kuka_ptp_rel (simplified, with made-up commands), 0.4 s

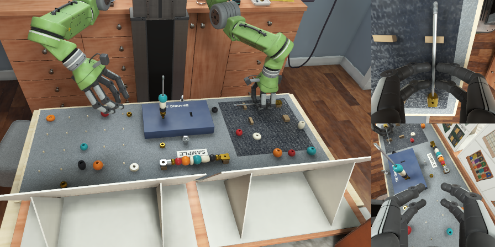R joints 18 -1 85 17 81 -119 49, 590 -189 184, 22 61 -76, 94 -34 0, 30, tips 18 -23 147, 18 23 147, -18 23 147, -18 -23 147. L joints 19 -14 57 58 45 -127 25, 467 333 19, 0 0 -100, -100 0 0, 9, tips 18 13 131, 18 -12 131, -18 -13 131, -18 12 131. Torso joints 801. Base. Camera 1249 -132 757, -69 16 -71, 16 99 6

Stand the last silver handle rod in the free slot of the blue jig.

R: PTP_REL {A1 -0.01, A2 0.05, A3 -0.04, A4 -0.01, A5 -0.01, A6 0.01, A7 0.00}
R: GRIP(29.7)
L: GRIP(0.0)
L: SET_thumb({thumb_x 0.0, thumb_y -2.3, thumb_z -0.6})
L: SET_index({index_x 0.0, index_y 5.1, index_z -1.2})
L: SET_middle({middle_x 0.0, middle_y 5.0, middle_z -1.4})
L: SET_ring({ring_x 0.0, ring_y -5.9, ring_z -1.1})
